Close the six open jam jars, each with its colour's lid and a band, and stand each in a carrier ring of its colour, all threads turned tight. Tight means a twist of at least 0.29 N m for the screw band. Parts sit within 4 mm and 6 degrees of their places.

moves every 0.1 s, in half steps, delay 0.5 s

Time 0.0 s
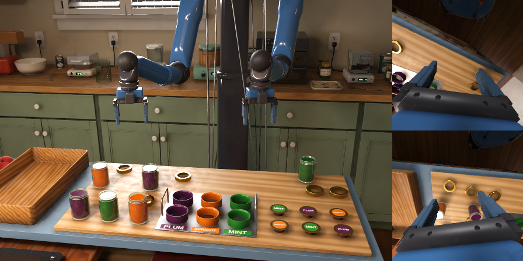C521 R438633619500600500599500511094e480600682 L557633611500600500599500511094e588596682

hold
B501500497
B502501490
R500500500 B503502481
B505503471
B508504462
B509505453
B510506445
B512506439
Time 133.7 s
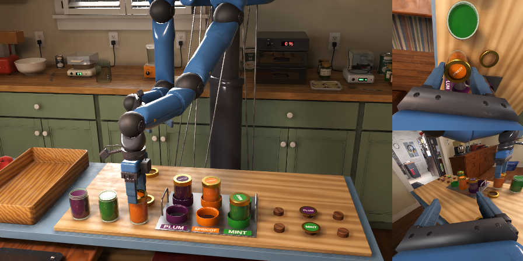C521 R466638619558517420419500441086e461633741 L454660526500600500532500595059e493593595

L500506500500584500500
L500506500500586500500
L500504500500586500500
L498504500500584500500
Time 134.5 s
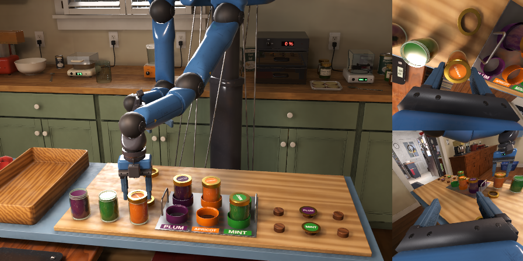C521 R466638619558517420419500441086e461633741 L454660526500600500600500496059e494592594

L501506502500584498500
L501506502500586500500
L501506502500584500500
L501508502500584498500
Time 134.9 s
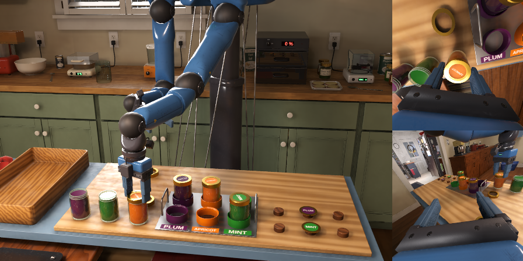C521 R466638619558517420419500441086e461633741 L454660525500600500577500436059e493592594

L501508502500584498500
L501506502500584498500
L501508502500586498500
L503508503500586498500
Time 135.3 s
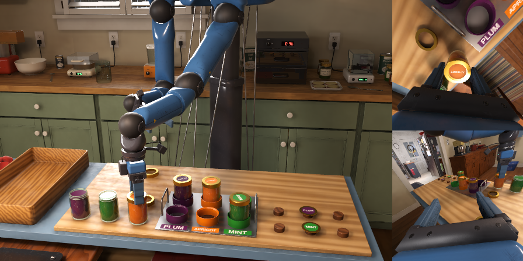C521 R466638619558517420419500441086e461633741 L454661525500600500523500403059e493592594

L503506505500584500500
L503506505502584499500
L503506503502584499500
L504506501500584498500
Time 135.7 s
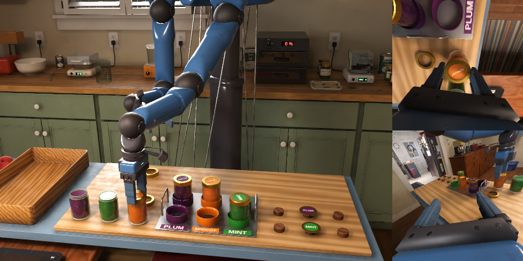C521 R466638619558517420419500441086e461633741 L453661525500600499461499408059e493592594

L504506499500584500500
L502506499500586500500
L502506499498576500500
L502506499498544500500
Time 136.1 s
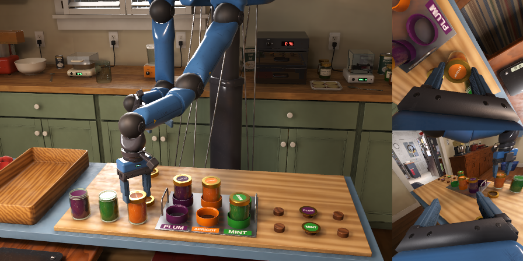C521 R466638619558517420419500441086e461633741 L453661525500600500413499450059e493592594

L500506498500516500500
hold
hold
L496488509500470500500
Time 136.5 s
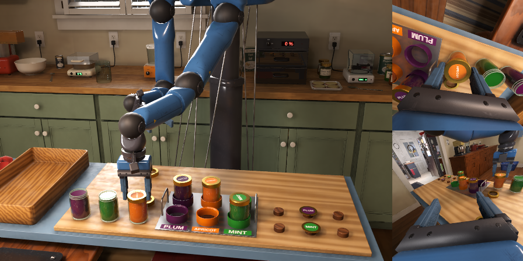C521 R466638620558517420419500441086e461633741 L453661526500600500401500512059e493592594

L490472522500442502500
L485464533498434501500
L484468546500434502500
L483472549500434502500
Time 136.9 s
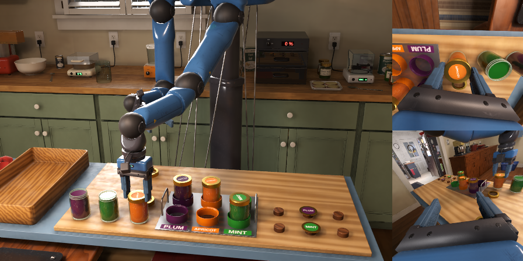C521 R466638620558517420419500441086e461633741 L454661526500600500405500532059e493592594

R498500500500502500500 L483476549500432502500
R483512479502510500500 L481482549500432502500
R464526456503518503500 L482486547501432502500
R448536437503526505500 L482484547501434502500
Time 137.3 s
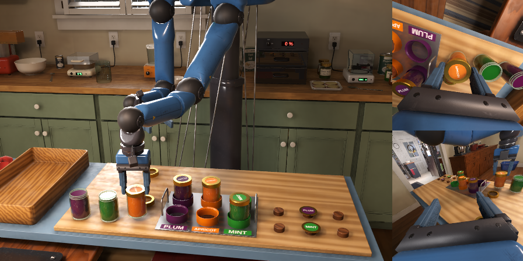C521 R466639619558517420419500441086e461633741 L452657530500600499400500498059e494598599

R438542427503534505500 L484484547501434502500
R435542422501536504500 L483484549501434502500
R435542424497536503500 L483484549501432502500
R439538431496534501500 L481484551501432502500
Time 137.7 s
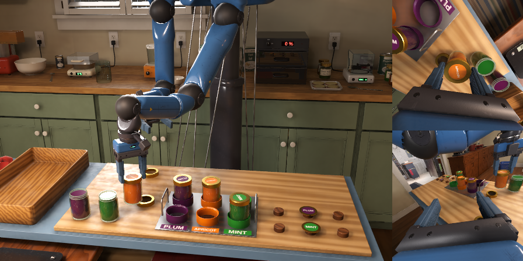C521 R464639617555518418417500444086e461633740 L448652541499600498414498448059e494606607

R445534439494530500500 L481488551501434504500
R456528447494524500500 L482492547499436506500
R466522456494520500500 L485496544498440508500
R477518453 L487502536500448506500
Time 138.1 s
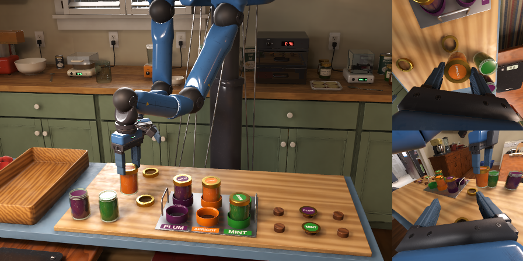C521 R452648601535520408407498464086e457632731 L444649551498600497451497413059e494610613

R486518443500504500500 L491510529503456503500
R493516430 L496514516504468499500
R502514426 L499514506505478497500
R505510437 L500508500502488499500
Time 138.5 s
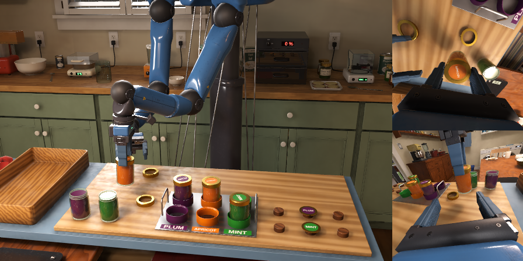C521 R440656587514516402401497485086e455630719 L440647562496600496500496400059e494614620

R505508454
R503504478
hold
R501498502
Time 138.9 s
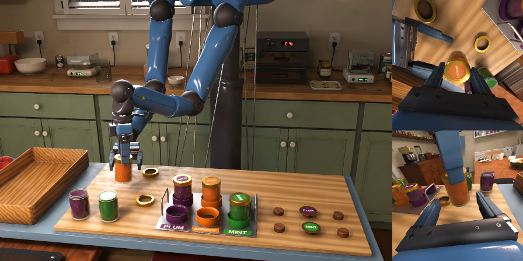C521 R436660574509514401401497490086e451624705 L437649569496600495533497406059e494617624

R500498500
hold
hold
hold
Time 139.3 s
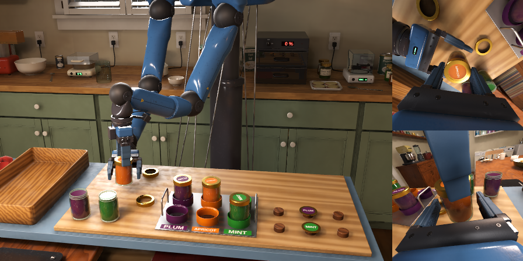C521 R437661564509514401401497490086e449616691 L437650568497600496538498408059e494616624

hold
L501496502
R502496500 L501496504
R502498500
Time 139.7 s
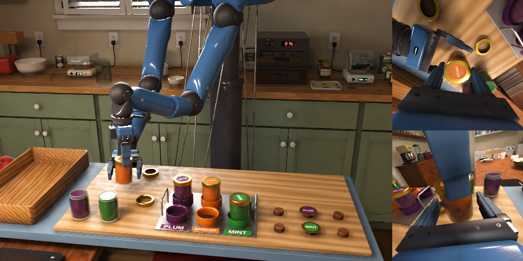C521 R437662564509515401401497490086e449616691 L437650569497600496538498408059e494616624

hold
hold
hold
R500498502500500500460
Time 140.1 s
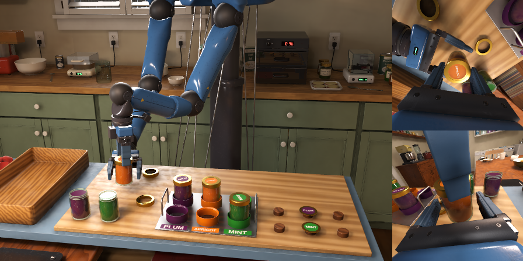C521 R437662564509515401401497490086e449616691 L437650568497600496538498408059e494616624

R500498502500500500460
R500498502500500500460
R501498502500500500460
R501498502500500500460
R502498500500500502490
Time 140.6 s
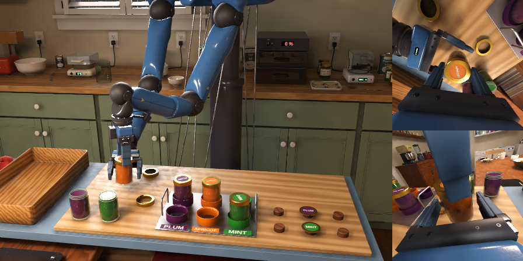C521 R437661564509515401401497490086e449616691 L437650569497600496538498408059e494617624

R502500500500500502490
R502500500500500500490
L500496500500514500500
L500496500498538500500
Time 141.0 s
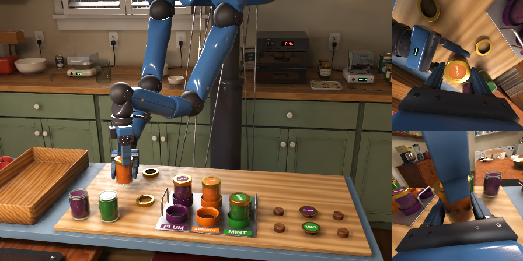C521 R437661564509515401401497491060e449616691 L438650569497600496538498408059e494617624

L500496502498554500500
L500496502496560499500
L500496502499560498500
L500496500499560498500
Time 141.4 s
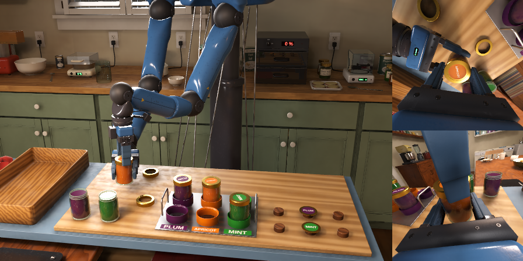C521 R437661564509515401401497491060e449616691 L438650569497600496538498408059e494617624

L500496502498560500500
L500496502498560500500
L500496502499560498500
L500496502499560498500
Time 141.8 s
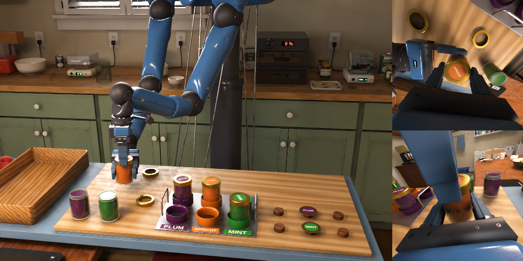C521 R437661564509515401400496491060e449616691 L438650569496600496502496400059e494617624

L500496502499560498500
L500496502499560498500
L501496502499562498500
L501496502497562497500
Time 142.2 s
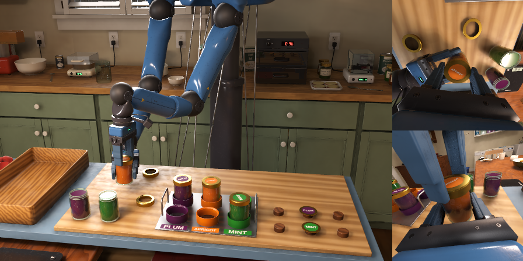C521 R437661564509515401400497491060e449616691 L438650569496600496458495410059e494617624

R500498500500500500500 L500496502500492500500
hold
hold
L501498502
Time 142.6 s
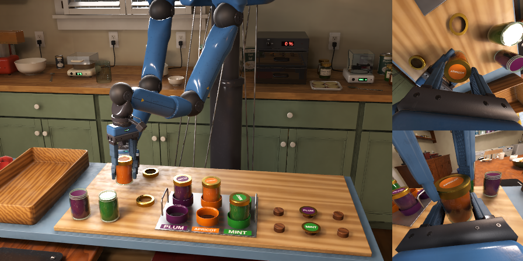C521 R437661564508515401400497492060e449616691 L437650569496600496422495437059e494616624

hold
L501498502500500500500
L501498502500522500500
L501498502499548498500
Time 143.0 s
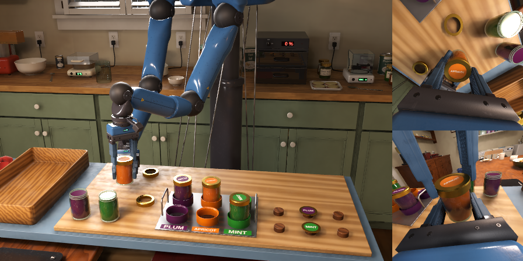C521 R437661564508514401400497491058e449617692 L437650568497600496417495445059e494616624

L501500502499562498500
L501502502499568498500
L502502500497570497500
L501502502497564497500
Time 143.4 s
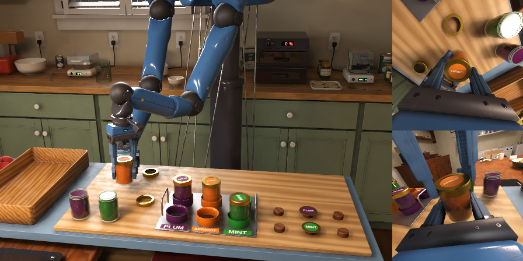C521 R437661564507514401400496492058e449617692 L437650568496600496417494445059e494616624

L501502502499542498500
hold
L502500500500508500500
hold
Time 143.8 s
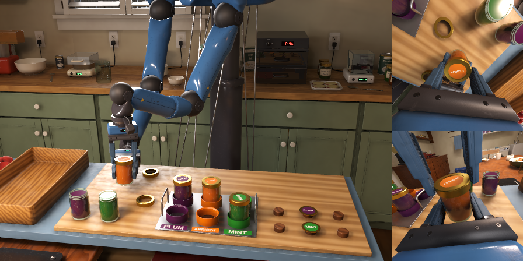C521 R437661564505515401400497494058e450617692 L437650568496600496402495482060e494616624

hold
R502498500498496500528
hold
hold
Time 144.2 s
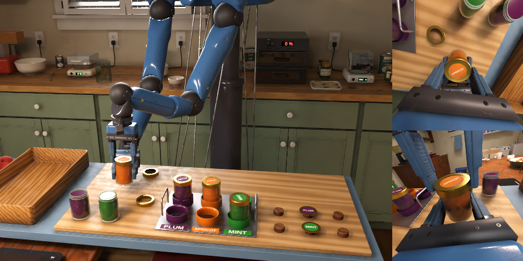C521 R437662564506515401400496494058e450617692 L437650568496600496401497511059e494616624

hold
hold
hold
R501500504
